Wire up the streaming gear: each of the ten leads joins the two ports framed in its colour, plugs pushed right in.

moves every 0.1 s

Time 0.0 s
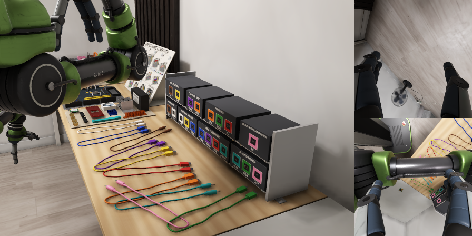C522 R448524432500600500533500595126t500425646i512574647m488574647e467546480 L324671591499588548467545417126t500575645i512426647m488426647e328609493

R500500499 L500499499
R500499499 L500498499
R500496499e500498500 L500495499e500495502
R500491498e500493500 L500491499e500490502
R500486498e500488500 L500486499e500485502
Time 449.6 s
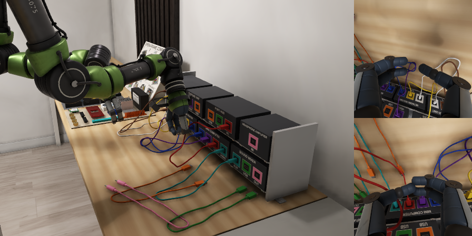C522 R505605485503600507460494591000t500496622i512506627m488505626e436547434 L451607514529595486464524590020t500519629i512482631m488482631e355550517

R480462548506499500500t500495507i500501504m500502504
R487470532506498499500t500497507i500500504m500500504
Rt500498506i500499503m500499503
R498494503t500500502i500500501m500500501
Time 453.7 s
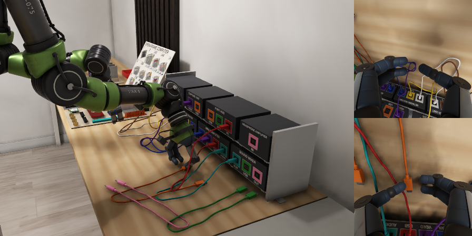C522 R509629475504600503437500578026t500478630i512521631m488521630e435548431 L450606514529595486464524590020t500519629i512482631m488482631e355550517

R504503494
R501506497
R500508499
R499509499
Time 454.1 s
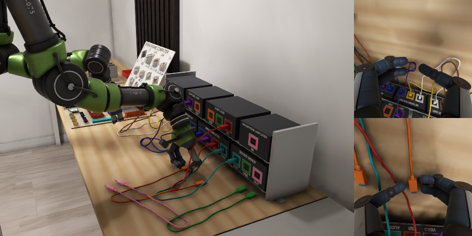C522 R510630474504600503437500578026t500478630i512521631m488521630e435548431 L450606514529595486464524590020t500519629i512482631m488482631e355550517

R499506500
R499504500
hold
hold
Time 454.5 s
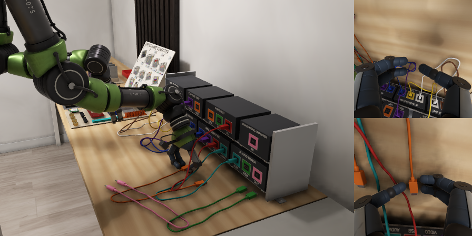C522 R511632473504600503437501578025t500479629i512521630m488521630e436548432 L450606513529595486464524590020t500519629i512482631m488482631e355550517

Rt500503501i500496500m500496500
R499502500t500504501i500495500m500495500
hold
R498501500t500504501i500495500m500495500
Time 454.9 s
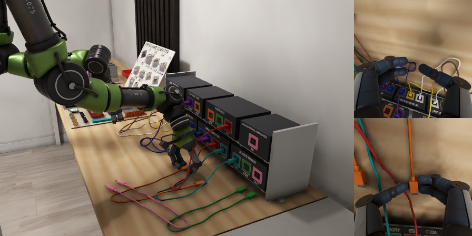C522 R511632473504600503437501578017t500482629i512516630m488517630e436548432 L451607514529595486464524590020t500519629i512482631m488482631e355550517

Rt500504501i500495500m500495500
Rt500504501i500495500m500495500
Rt500499501i500499500m500499500
R498502500t500505498i500496498m500496498
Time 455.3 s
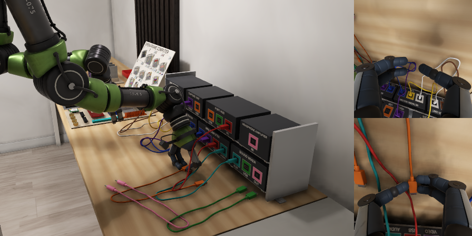C522 R511632473504600503437500578013t500484629i512514631m488514631e436548431 L450606514529595486464524590020t500519629i512482631m488482631e355550517

Rt500510494i500492496m500492496
Rt500514491i500489494m500489494
Rt500513492
Rt500512493
